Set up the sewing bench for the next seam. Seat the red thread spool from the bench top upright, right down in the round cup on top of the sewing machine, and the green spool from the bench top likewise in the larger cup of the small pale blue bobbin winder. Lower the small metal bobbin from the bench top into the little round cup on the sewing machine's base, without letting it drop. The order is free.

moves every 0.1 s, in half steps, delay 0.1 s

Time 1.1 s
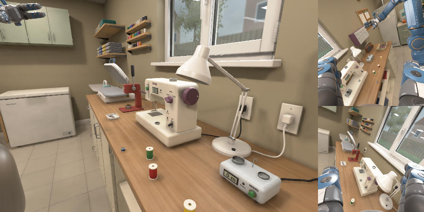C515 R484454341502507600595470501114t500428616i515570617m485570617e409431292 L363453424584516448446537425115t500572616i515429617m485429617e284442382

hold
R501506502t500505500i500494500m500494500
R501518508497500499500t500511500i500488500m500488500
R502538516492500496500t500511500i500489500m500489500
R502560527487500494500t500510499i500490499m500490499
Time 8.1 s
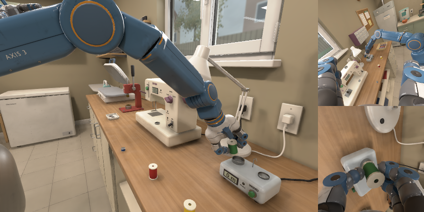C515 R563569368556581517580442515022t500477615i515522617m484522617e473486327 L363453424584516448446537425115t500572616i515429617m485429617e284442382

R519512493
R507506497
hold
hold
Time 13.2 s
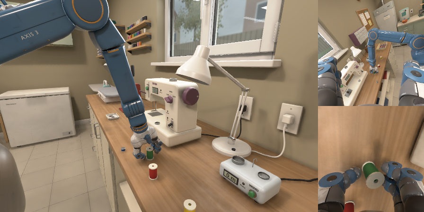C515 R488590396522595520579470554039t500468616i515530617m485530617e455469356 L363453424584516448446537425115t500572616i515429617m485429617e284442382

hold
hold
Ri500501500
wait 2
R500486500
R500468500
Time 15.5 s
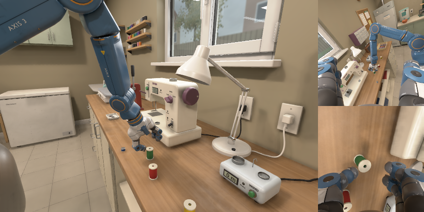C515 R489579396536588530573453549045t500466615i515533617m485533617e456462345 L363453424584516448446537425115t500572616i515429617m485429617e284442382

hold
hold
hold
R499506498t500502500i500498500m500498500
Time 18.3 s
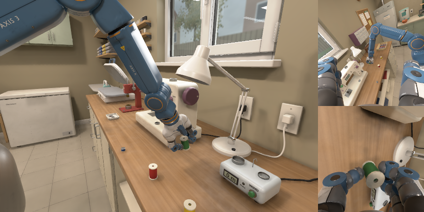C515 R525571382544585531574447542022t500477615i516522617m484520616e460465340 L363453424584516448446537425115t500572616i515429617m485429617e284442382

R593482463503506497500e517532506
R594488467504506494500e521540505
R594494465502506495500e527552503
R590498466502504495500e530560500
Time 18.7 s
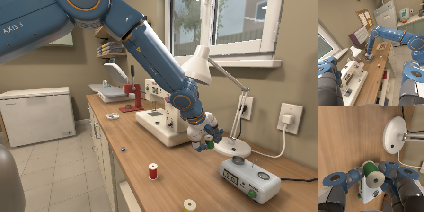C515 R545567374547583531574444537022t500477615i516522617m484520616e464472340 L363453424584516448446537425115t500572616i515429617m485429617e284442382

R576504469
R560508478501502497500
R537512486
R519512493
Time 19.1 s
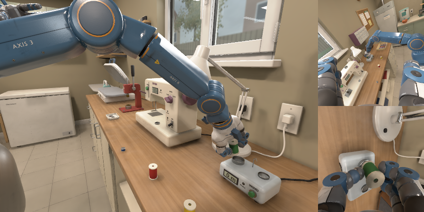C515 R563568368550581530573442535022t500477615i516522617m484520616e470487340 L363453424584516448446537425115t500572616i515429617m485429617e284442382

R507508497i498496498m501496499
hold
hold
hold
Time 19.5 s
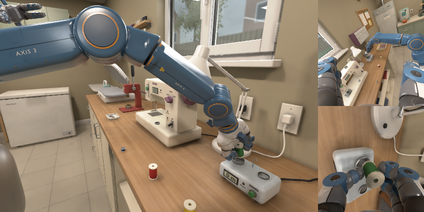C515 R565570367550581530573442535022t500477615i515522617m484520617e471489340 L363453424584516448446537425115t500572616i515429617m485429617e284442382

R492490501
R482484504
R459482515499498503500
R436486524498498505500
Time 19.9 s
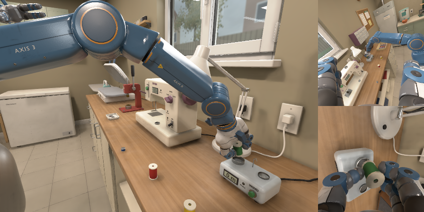C515 R563568368550581531573442535022t500477615i515522616m484520617e470485340 L363453424584516448446537425115t500572616i515429617m485429617e284442382

R417490529496496508500
R408498532493496509500
R404504536493496511500
R406512535493494511500
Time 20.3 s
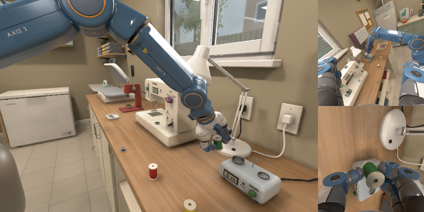C515 R546566374545584529575446538022t500477615i515522616m484520617e463472343 L363453424584516448446537425115t500572616i515429617m485429617e284442382

R408518532492494514500
R408524532492494514500
R408528534492494512500
R408530534492494512500
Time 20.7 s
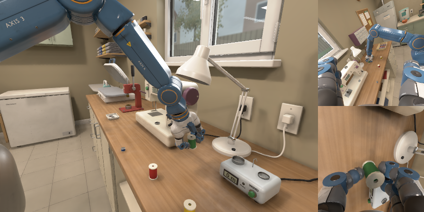C515 R526570382536589527578455544022t500477615i515522616m484520617e456465349 L363453424584516448446537425115t500572616i515429617m485429617e284442382

R409532532492494512500
R411536531493494511500
R414538532495494510500
R418540531495496510500
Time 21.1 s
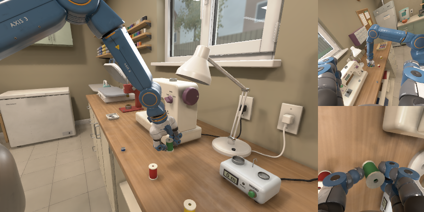C515 R504578390527594523579465551022t500477615i515522616m484520617e449464358 L363453424584516448446537425115t500572616i515429617m485429617e284442382

R431538526496498508500i497496498m502496498
R445534518498498505500
R467526510
R482518504
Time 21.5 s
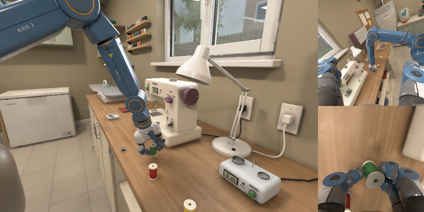C515 R491586395522595521579470553021t500477615i515522616m484520617e448466362 L363453424584516448446537425115t500572616i515429617m485429617e284442382

R494510500
R498502501
hold
hold
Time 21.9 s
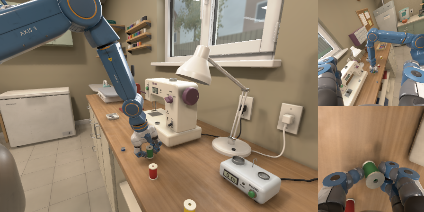C515 R489588396521595521579471553021t500477615i515522616m484520617e448468363 L363453424584516448446537425115t500572616i515429617m485429617e284442382

hold
hold
R500506500496500501500
R501510502493500503500
R500508504
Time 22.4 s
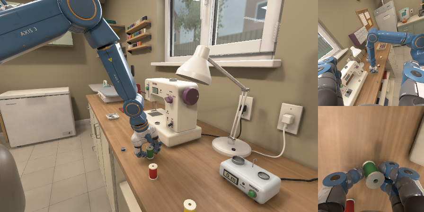C515 R489589396521596519580472554021t500477615i515522616m484520617e448468364 L363453423584516448446537425115t500572616i515429617m485429617e284442382

R499504503497500499500
R499502498
hold
hold
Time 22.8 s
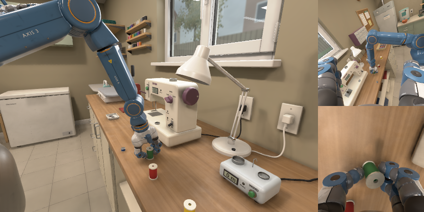C515 R489590396521596517580473554021t500477615i515522616m484520617e445470368 L363453424584516448446537425115t500572616i515429617m485429617e284442382

hold
Rt500503499i499498500m501498500
Rt500499500i500499500m500499500
Ri500501500m500501500
Rt500498500i500502500m500502500
Rt500498500i500503500m500503500
Rt500497500i499503500m500503500
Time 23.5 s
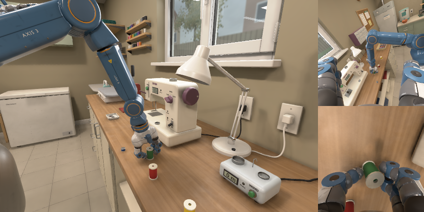C515 R489590396521596517579473554025t500475615i515524617m484521617e446470368 L363453424584516448446537425115t500572616i515429617m485429617e284442382

Rt500491500i500509500m501511500
hold
Rm501509500
hold
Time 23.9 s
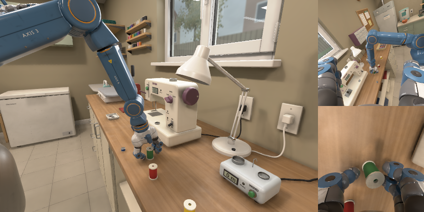C515 R489590396521596517579473554040t500467615i515530617m485529617e446470368 L363453424584516448446537425115t500572616i515429617m485429617e284442382

Rt500498501i500502501
hold
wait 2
R500488500
R499474498
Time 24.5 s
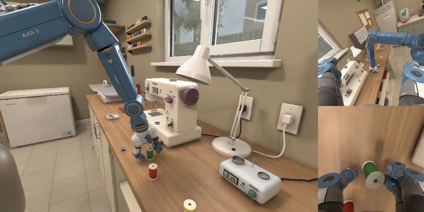C515 R489590396521596517579473554046t500465616i515533618m485533617e446470368 L363453424584516448446537425115t500572616i515429617m485429617e284442382

R495450498e468464501
R489430500
R482414498505500496500
R480408497507500491500
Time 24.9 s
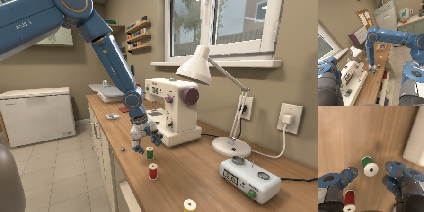C515 R488580396521596517579473554046t500465616i515533618m485533617e439462367 L363453424584516448446537425115t500572616i515429617m485429617e284442382

R481418494509500490500
R482432496507500491500
R486452497504500492500
R491472499502500495500
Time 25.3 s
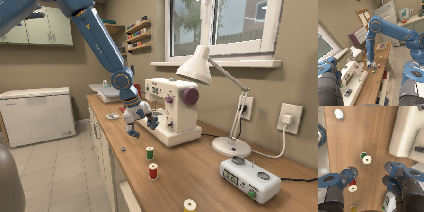C515 R483561395528593524577463552046t500465616i515533618m485533617e429447358 L363453423584516448446537425115t500572616i515429617m485429617e284442382

R503498501505500496500
R511524500505500496500
R520550501504500494500
R523566504507500491500
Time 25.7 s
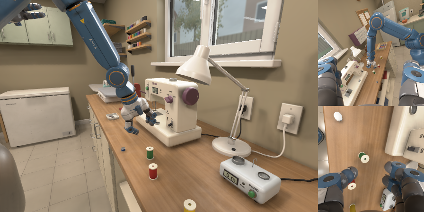C515 R483561395531592526576460551046t500465616i515533618m485533617e432447356 L363453424584516448446537425115t500572616i515429617m485429617e284442382

R522566502507500491500
R518556502506500493500
R509542501
R504526500
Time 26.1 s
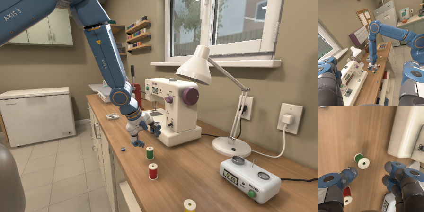C515 R488575396536588530573453550046t500465616i515533618m485533617e448457352 L363453424584516448446537425115t500572616i515429617m485429617e284442382

hold
R499502498
R499500498
hold
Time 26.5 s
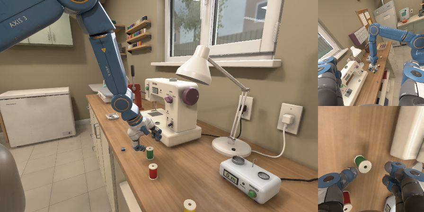C515 R488578396536588530573453549046t500465616i515533618m485533617e451460352 L363453424584516448446537425115t500572616i515429617m485429617e284442382

R500500500t500504500i500496500m500498501
R500506500t500506500i500494500m500496501
R500514500m500495500
R500524500t500506500i500494500m500494500
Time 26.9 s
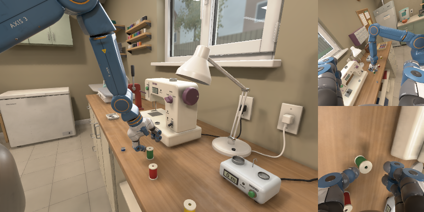C515 R488580396536588530573453549038t500469616i515529618m485531618e452462352 L363453424584516448446537425115t500572616i515429617m485429617e284442382

R500532500t500506500i500494500m500494500
R499536498t500506500i500494500m500494500
R499534498t500506500i500494500m500494500
R500524500t500506500i500494500m500494500
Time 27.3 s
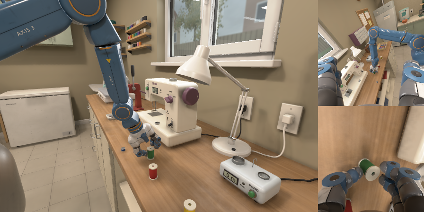C515 R488587396536588530573453549027t500475616i515524618m485525618e455466353 L363453424584516448446537425115t500572616i515429617m485429617e284442382

R500514500t500502499i499498499m500498499
R500506500t500503498i499496498m500496498
Rt500506497i499495497m501494497
Rt500506497i499494497m501493497
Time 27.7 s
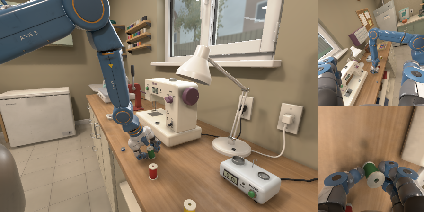C515 R488589396536588530573453549022t500477616i516521617m484523618e456469354 L363453424584516448446537425115t500572616i515429617m485429617e284442382

Ri499495498
Rt500504498i499497499m502495498
R507492497
R517480494i498497499
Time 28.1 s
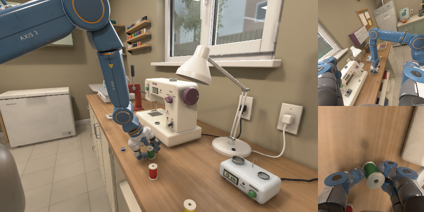C515 R488589396536588530573453549021t500478615i516520617m484522617e456470354 L363453424584516448446537425115t500572616i515429617m485429617e284442382

R537468486501500497500
R556462477501502497500
R574458470501504497500
R584456468503504497500
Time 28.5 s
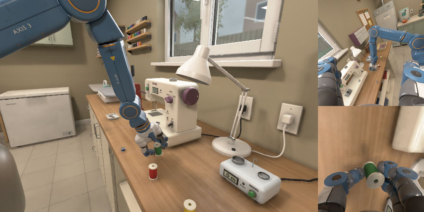C515 R498582392538588530573452548021t500478615i516520617m484522617e456466350 L363453424584516448446537425115t500572616i515429617m485429617e284442382

R588460467503506497500
R590462466505506496500
R590464466504506494500m503495498
R589466465502506495500
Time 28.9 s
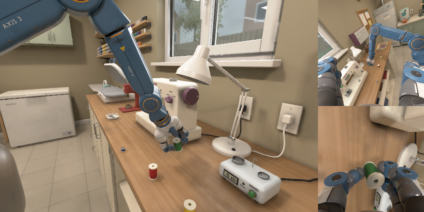C515 R518574385541586531574448544021t500478615i516520617m484522617e458464342 L363453424584516448446537425115t500572616i515429617m485429617e284442382

R590470466502506495500
R592476466504506494500
R594482465505506496500
R595488462503506497500
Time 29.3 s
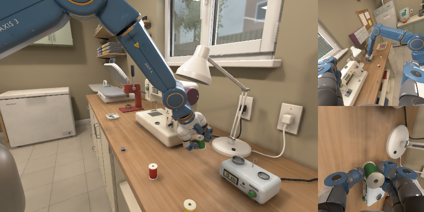C515 R540568376546583531574445539021t500478615i516520617m484522617e464469336 L363453424584516448446537425115t500572616i515429617m485429617e284442382

R594494465502504495500i497498499m504495498
R590498466502504495500e528556494
R576504469503504497500t500505498i497497499
R560508478i497498499
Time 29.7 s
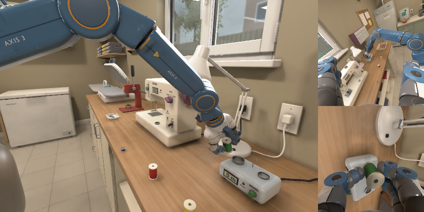C515 R558567370549582531573442536021t500478615i516520617m485522617e469478334 L363453424584516448446537425115t500572616i515429617m485429617e284442382

R539512483
R519512493
R506508498
hold
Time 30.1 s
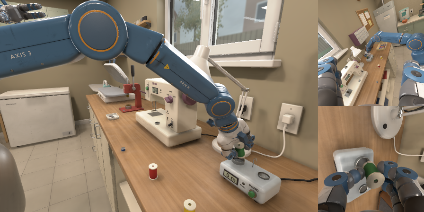C515 R565570367549581531574442535021t500478615i516520617m485522617e472488333 L363453424584516448446537425115t500572616i515429617m485429617e284442382

R500498500
hold
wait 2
R492492501
R481484505
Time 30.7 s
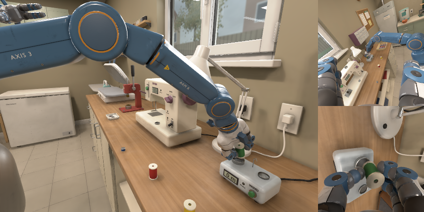C515 R565570367550581531573442535021t500478615i516520617m485522617e472488333 L363453424584516448446537425115t500572616i515429617m485429617e284442382

R459480515499500503500
R436484524496498506500
R418490531494496507500
R408496534495496508500i496498499m505495498
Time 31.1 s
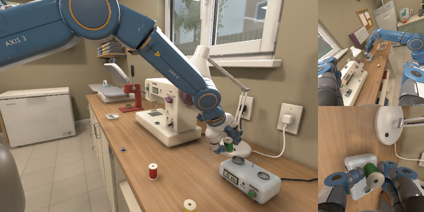C515 R554566371547583530574444537021t500478615i516520617m485522617e469479335 L363453424584516448446537425115t500572616i515429617m485429617e284442382

R404504534493494511500t500506498i496497499m505494498
R404512536493494511500t500507497m505493497
R406520535492494512500i496496499m504493497
R408526534492494514500t500506497i496497499m504494497
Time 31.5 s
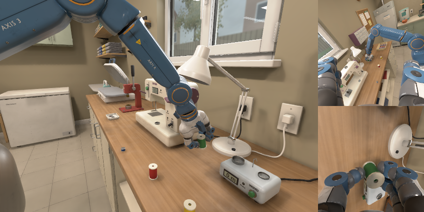C515 R533568379540587528576451542020t500478616i516520617m485522617e461467340 L363453424584516448446537425115t500572616i515429617m485429617e284442382

R408528534492494514500t500505498i495498499
R410530534492494512500t500504498m505495498
R408532534493494511500
R410534534493494511500
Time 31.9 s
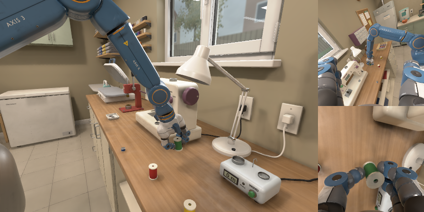C515 R513574387531592524578461549021t500478616i515520617m485522617e455464349 L363453424584516448446537425115t500572616i515429617m485429617e284442382

R412538533493494511500
R415540530495496508500
R428536525496498506500
R446532520497498503500
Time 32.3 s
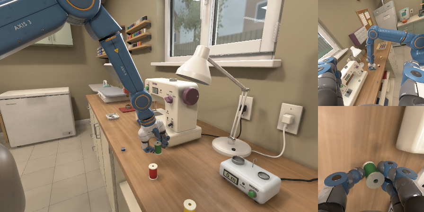C515 R493583395523595521579469553021t500478616i515520617m485522617e449465360 L363453424584516448446537425115t500572616i515429617m485429617e284442382

R466526513
R483518506
R494508502501500502500
R497502499
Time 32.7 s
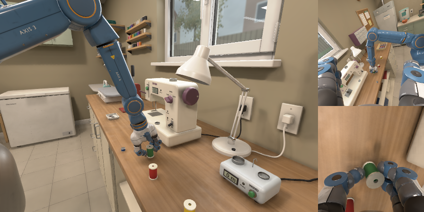C515 R488588397522595520579470554021t500478616i515520617m485522617e448467363 L363453424584516448446537425115t500572616i515429617m485429617e284442382

hold
hold
R501504502497500503500
R503508501496500506500
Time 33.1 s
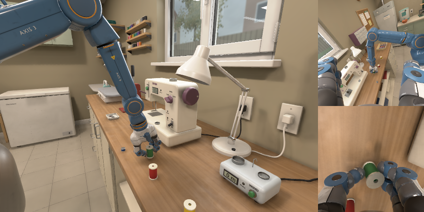C515 R488588396522596520579471554021t500478616i515520617m485522617e448467363 L363453424584516448446537425115t500572616i515429617m485429617e284442382

R503506501498500505500
R502504499
R499502498
hold
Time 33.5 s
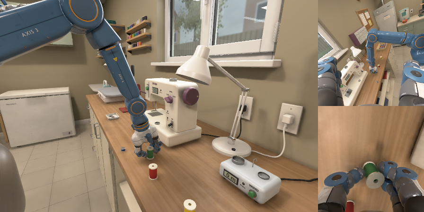C515 R488589397519596519580474554021t500478616i515520617m485522617e449469364 L363453424584516448446537425115t500572616i515429617m485429617e284442382

hold
hold
Rt500502499i498499500m502497499
Rt500500499i500499500m500499500
Rt500499500i500501500m500501500
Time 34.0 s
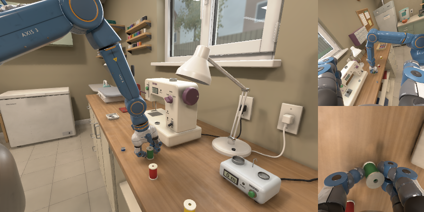C515 R488589397519596519580474554021t500477616i516520617m485522617e449469364 L363453424584516448446537425115t500572616i515429617m485429617e284442382

Rt500498500i500502500m501502500
Rt500498500i499503500m501503500
Rt500497500i499504500m501503500
Rt500492500i499510500m500509500
